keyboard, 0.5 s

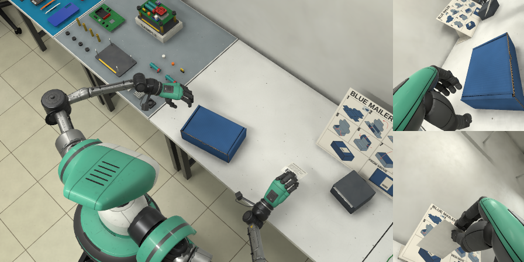R 242 1548 650, 68 32 66, 24 -95 21, 0, tips 15 41 123, 19 51 126, 4 52 125, -12 46 120, -28 49 110. L -173 1550 985, 26 97 5, -97 25 5, 50, tips 15 -14 124, 21 -79 125, 4 -79 125, -12 -80 122, -27 -82 109. Base. Camera 1699, -6 87 48, 100 7 0

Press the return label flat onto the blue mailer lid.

R> a93 r2 w58 i3 q6 l3 L> a1
